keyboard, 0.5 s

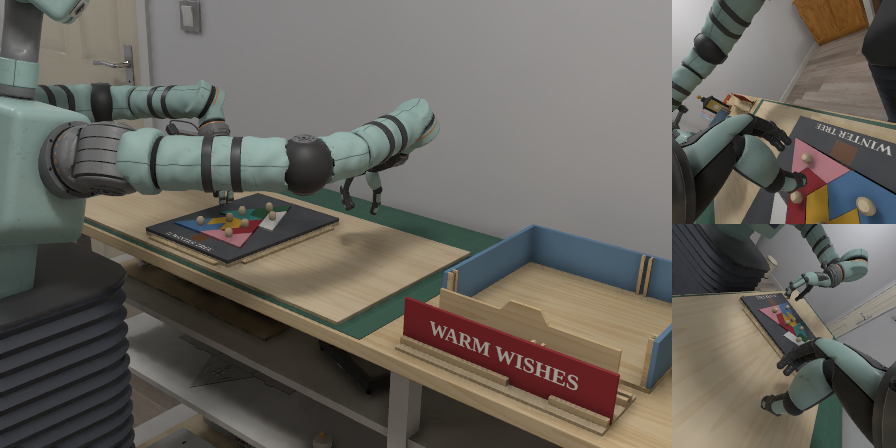R 59 487 1413, -1 100 0, -84 -1 54, 40, tips 13 13 105, 20 65 106, 5 66 105. L -227 499 1499, 2 100 -1, -47 2 88, 40, tips 12 -12 105, 20 -65 105, 6 -66 105. Base. Camera 1409, 1 35 94, 100 -2 0

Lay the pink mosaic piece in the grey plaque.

R> w1 x1 L> a55 r36 w76 x1
